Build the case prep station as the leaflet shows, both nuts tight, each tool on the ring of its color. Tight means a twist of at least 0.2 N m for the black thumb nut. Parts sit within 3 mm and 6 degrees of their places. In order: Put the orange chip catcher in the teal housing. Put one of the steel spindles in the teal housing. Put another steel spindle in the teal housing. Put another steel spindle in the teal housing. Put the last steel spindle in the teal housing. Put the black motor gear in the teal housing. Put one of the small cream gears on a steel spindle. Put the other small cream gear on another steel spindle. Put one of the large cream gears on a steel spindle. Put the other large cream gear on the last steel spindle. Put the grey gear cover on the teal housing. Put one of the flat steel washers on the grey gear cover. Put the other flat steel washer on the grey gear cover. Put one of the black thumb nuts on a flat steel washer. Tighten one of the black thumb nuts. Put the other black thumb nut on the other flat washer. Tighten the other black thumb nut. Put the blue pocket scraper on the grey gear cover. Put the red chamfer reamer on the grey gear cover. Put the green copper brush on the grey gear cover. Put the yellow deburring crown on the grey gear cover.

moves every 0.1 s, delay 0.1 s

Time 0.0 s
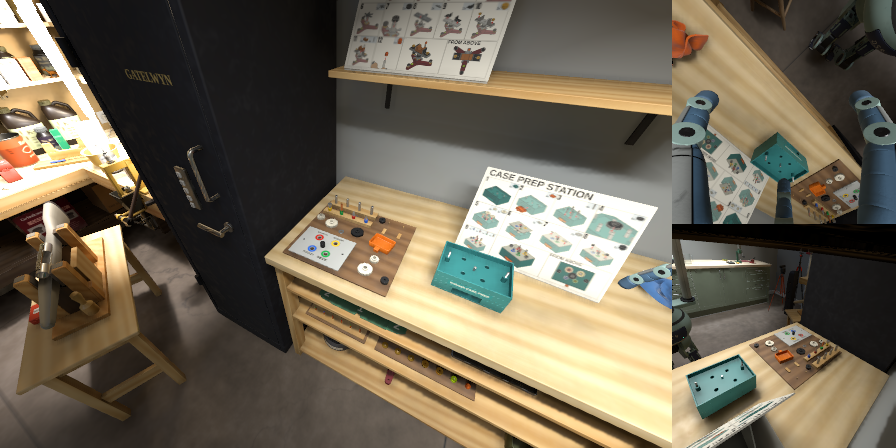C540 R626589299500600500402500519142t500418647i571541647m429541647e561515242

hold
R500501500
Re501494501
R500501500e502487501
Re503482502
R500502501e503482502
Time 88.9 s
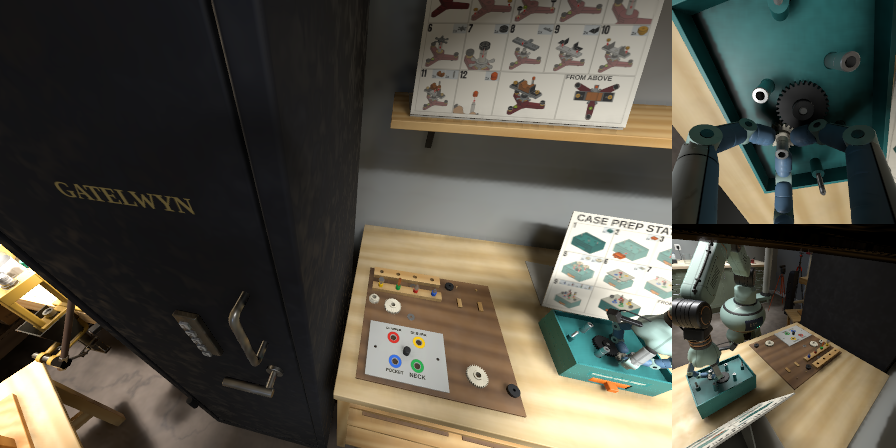C540 R672661317498600498585503552019t500481632i514508633m484508632e612554275

hold
R500499500
R500492500m500501500
R499484500
R496479501
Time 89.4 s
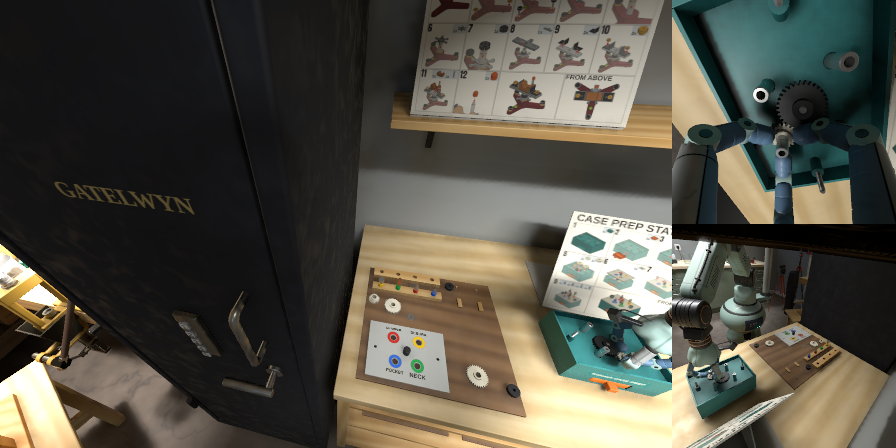C540 R671660317498600498585503552021t500481632i516509632m484509632e611554275

R490480503
R480484508
R470490511500501500500
R466495512500505500500
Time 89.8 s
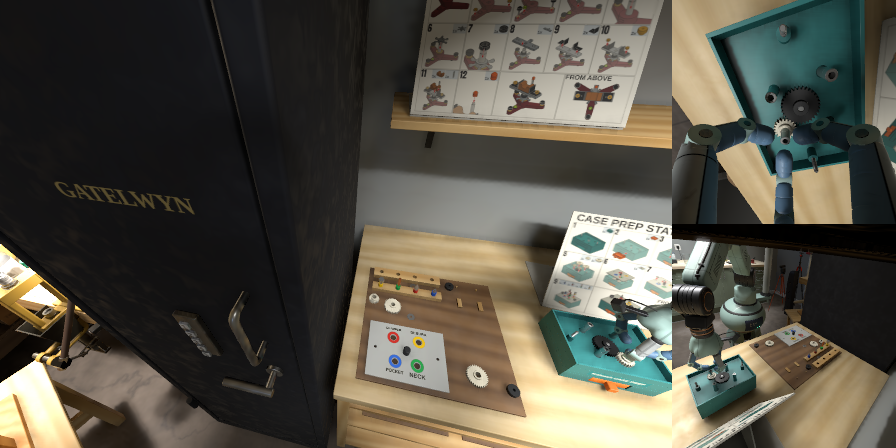C540 R667652319498600498585502552021t500481632i516509632m484510632e607548274

R465498513500511500500
R460500514500515500500
R453501517500516500500
R449502518500516500500
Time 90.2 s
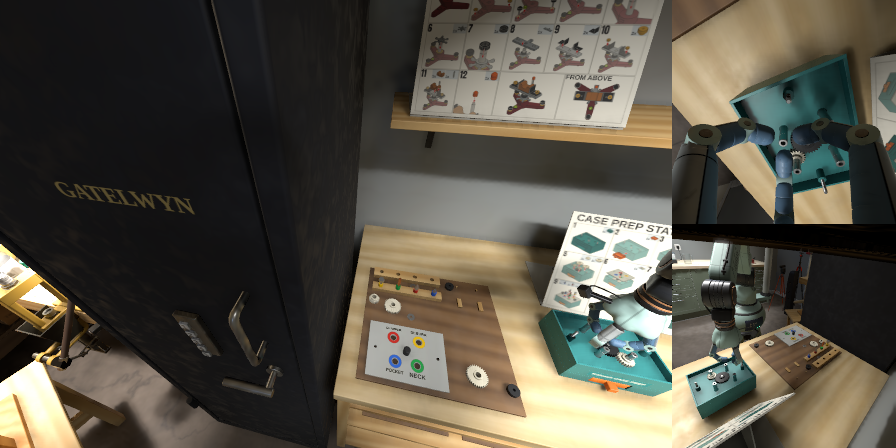C540 R651651324499600498592502539021t500481632i516509632m484510632e597542275

R449503518500515500500
R449503518500514500500
R448504518500513500500
R448504518500513500500
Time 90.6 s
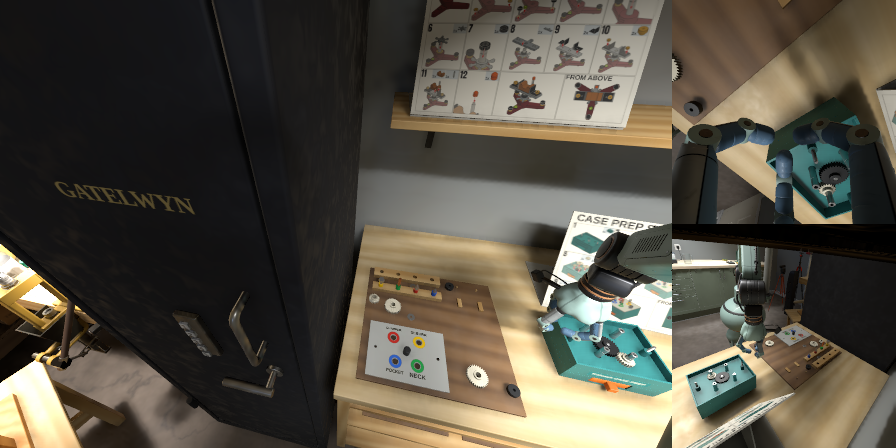C540 R629652332499600499598501517021t500481632i516509632m484510632e586537278

R449504518500513500500
R449504519501513500500
R448504519501513501500
R449504518500513501500
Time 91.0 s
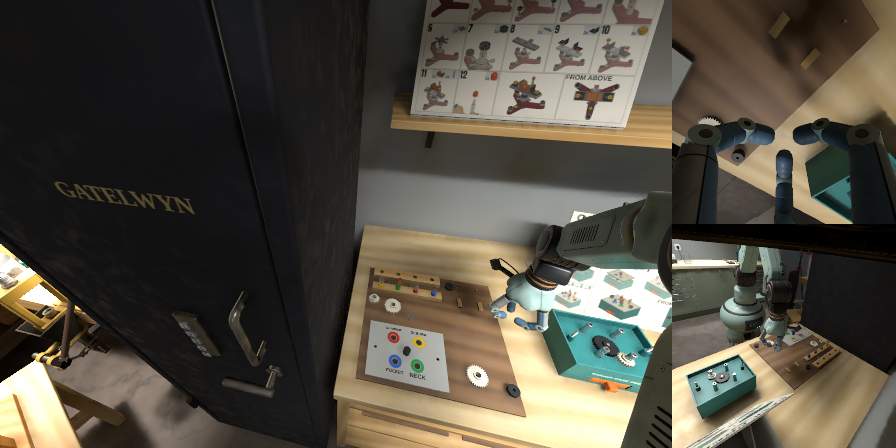C540 R603654341500600499600500496021t500481632i516509632m484510632e574535282

R449504518500513500500
R449504518500513500500
R448504518501513500500
R449504518501513500500
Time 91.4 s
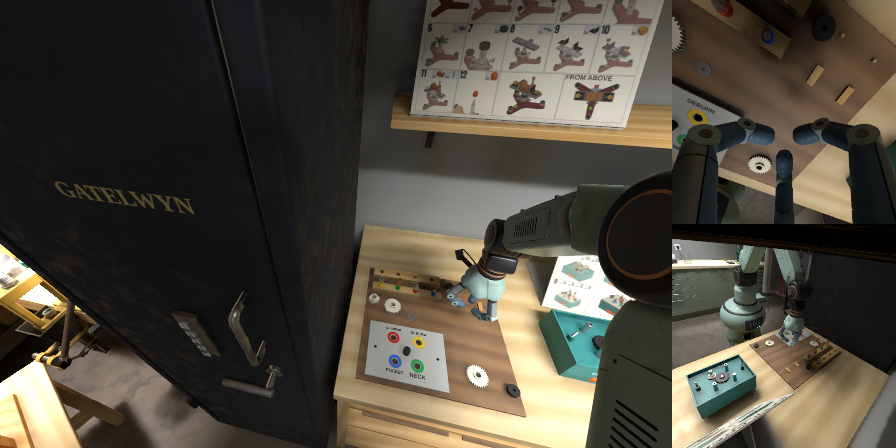C540 R580655348500600499597500476021t500481632i516509632m484510632e564535286

R448505519500513500500
R449505519500514501500
R449505518501515501500
R450506518501516500500
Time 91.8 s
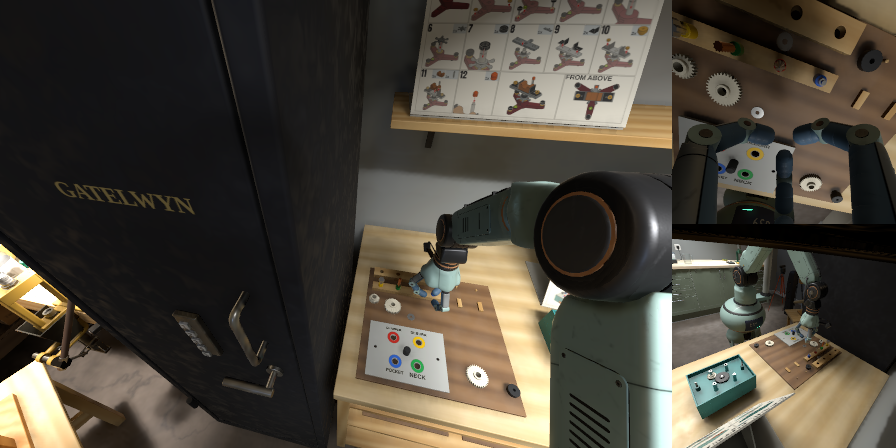C540 R560657355500600499591500459021t500481632i516509632m484510632e557538290

R451507517501516500500
R458507515500514500500
R466507512500511500500
R468510512501506501500
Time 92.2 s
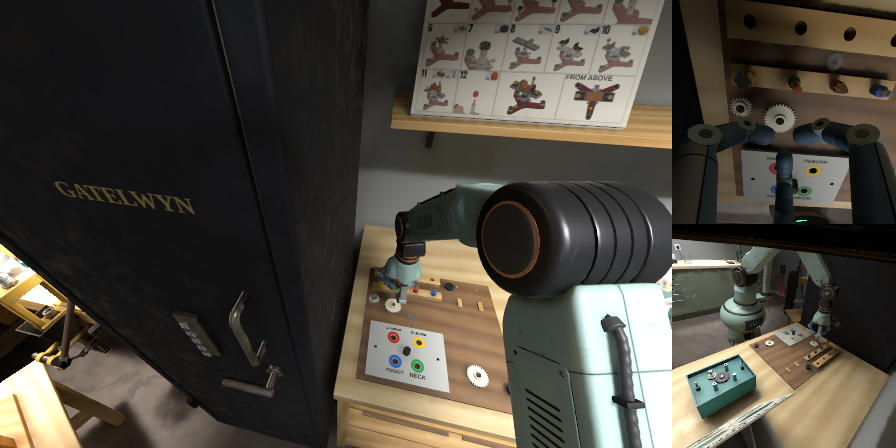C540 R540660362501600499580499440021t500481632i516509632m484510632e547543295

R470514511501502501500
R480517507
R491517503
R498511501
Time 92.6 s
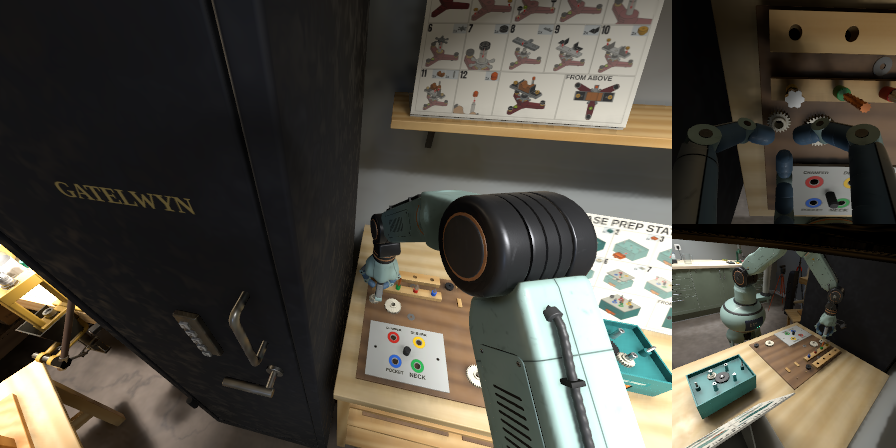C540 R527667366500600500576500435021t500481632i516509632m484510632e541550300

hold
hold
hold
R500502499500498500500t500496500i504502500m496502500
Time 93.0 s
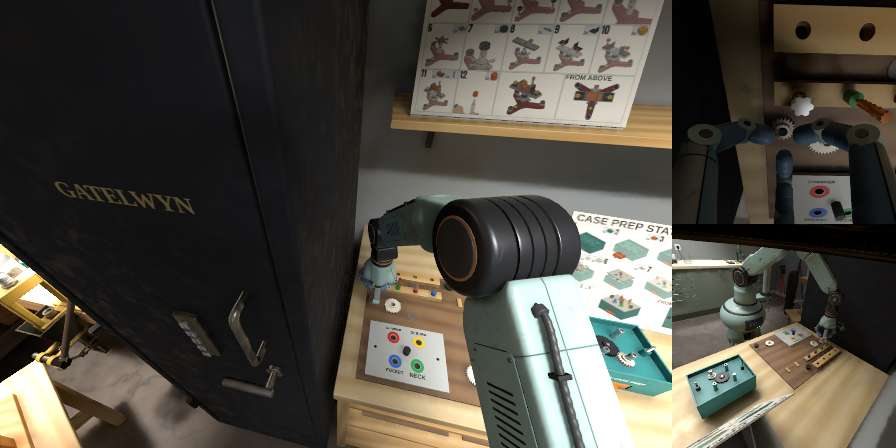C540 R527668366500600500576500435021t500481632i516509632m484510632e541551300

R499504498500496500500
R499507497500495500500i503502500
R499509497500496500500
R499512498
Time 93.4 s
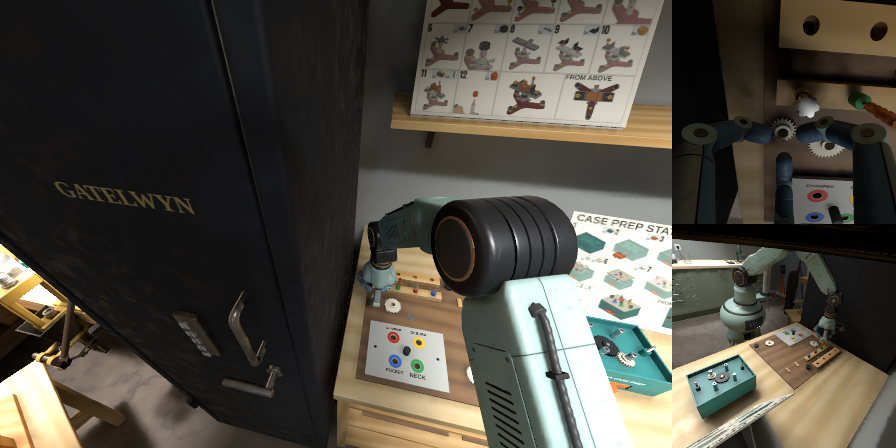C540 R527671365500600500580500440029t500477632i520511632m480512632e540551301

R500512500
R500508500
hold
hold
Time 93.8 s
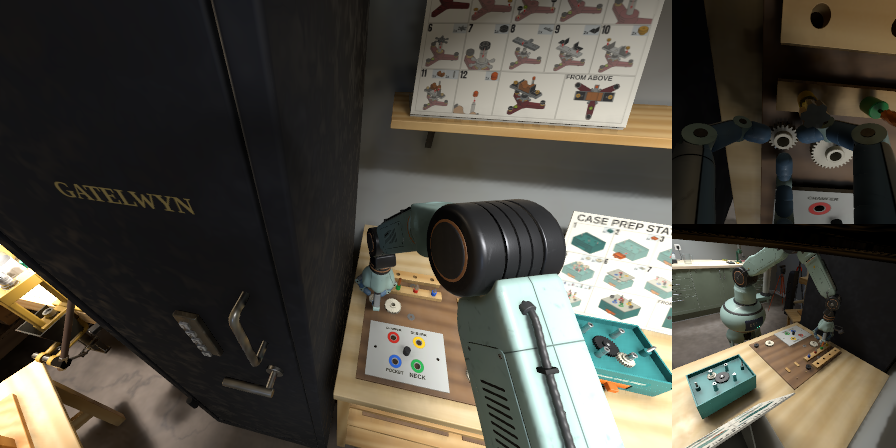C540 R527675365500600500580500440030t500477632i520511633m480512632e540553302

hold
Rt500506500i496498500m504497500
hold
Ri496498500
Rt500503500i496498500m504498500
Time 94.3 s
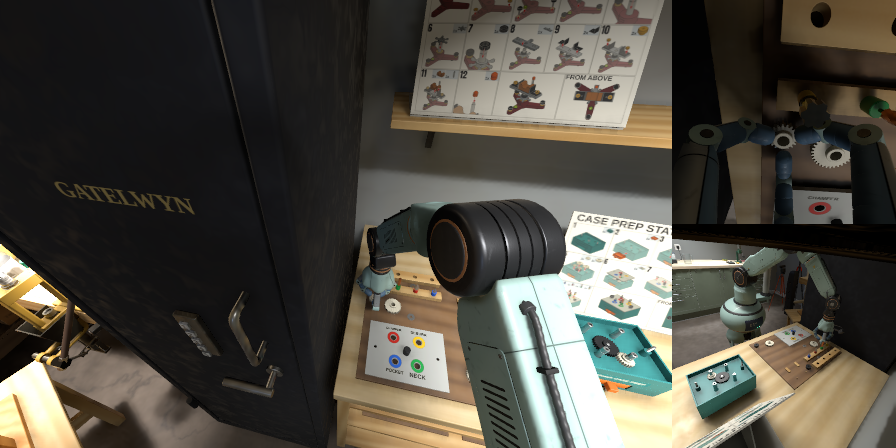C540 R527675365500600500580500440021t500482632i517510633m483509632e540553302

Rt500503500i496498500m504498500
Rt500503500i496498500m504498500
Rt500504500i496497500m504498500
Rt500501499i498498498m502499498
Rt500502497i496497496m504497496
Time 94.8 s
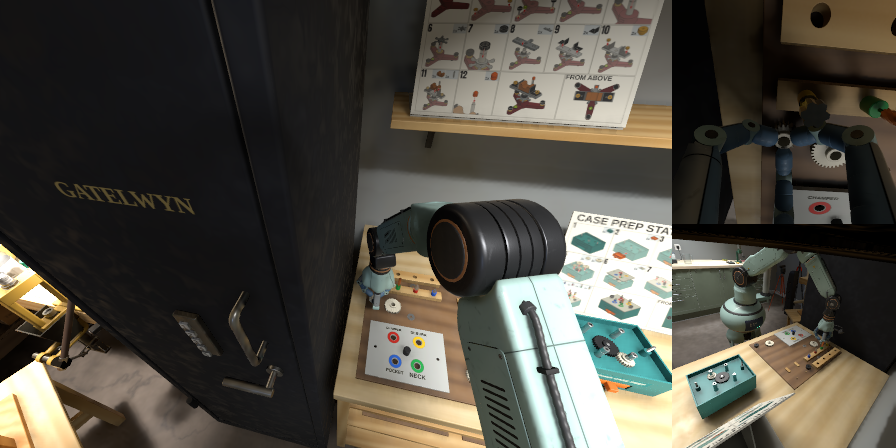C540 R527674365500600500580500440014t500485633i513508633m487508633e540553302

Rt500502497
Rt500504498i495497497m505497498
hold
Rt500505498i494497497m506497497
R500500500i493496496m506496496
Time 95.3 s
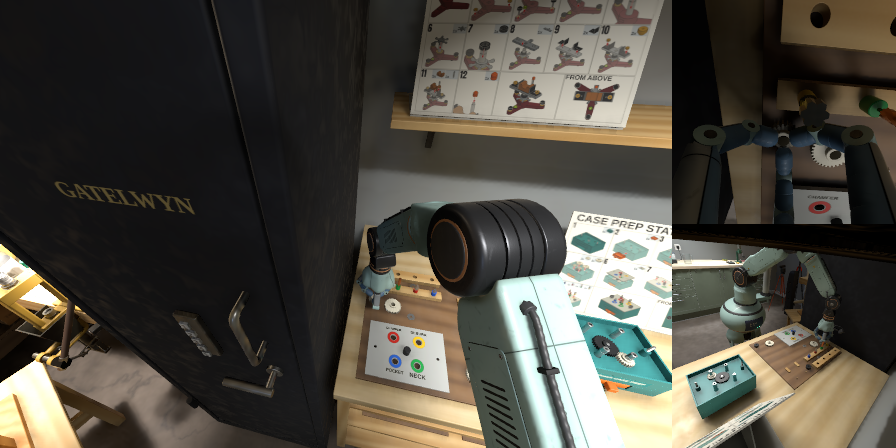C540 R527674365500600500580500440013t500485632i513507632m488507632e540553302

R500495500
R501488500t500506497i492495495m508495495
R508484497
R516483494t500508496i491495494m509494494
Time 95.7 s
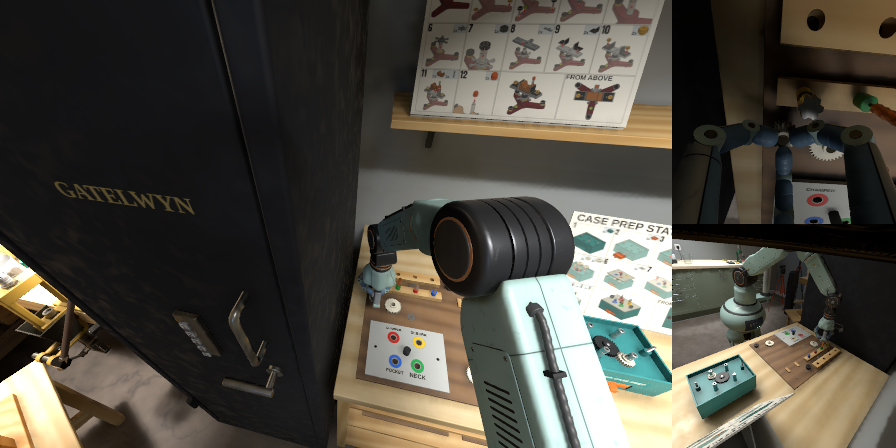C540 R527671365500600500580500440013t500485633i513507632m488507632e540552301

R525484491500499500500t500508495i490494493m510494493
R531486489500497499500
R537488486501494498500t500509494i489493492m511493492
R541489484502491497500t500510493i488493491m512493491
